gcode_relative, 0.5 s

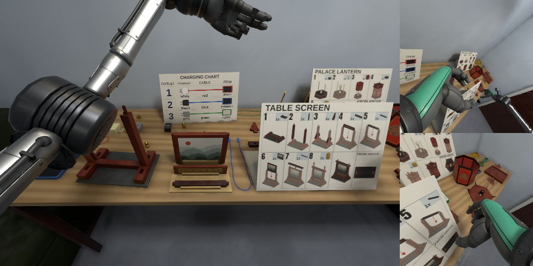R 457 -613 985, 28 19 -94, 33 -94 -9, 46, tips 15 5 124, 15 89 125, 6 43 74, -10 40 66, -21 39 59. L 591 -149 1271, -49 -83 -27, -87 46 17, 42, tips 15 -18 124, 24 -75 126, 6 -75 126, -10 -40 66, -21 -40 59. Base. Head 0 30. Camera 160 -2 1275, 78 0 -63, 0 -100 0

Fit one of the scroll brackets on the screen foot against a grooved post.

T1 G91 G1 X-4.7 Y-91.3 Z-70.0 A-5.1 B3.8 C-12.9 S45.9
T2 G91 G1 X0.5 Y-2.7 Z2.3 A3.9 B-0.8 C-0.6 S42.1
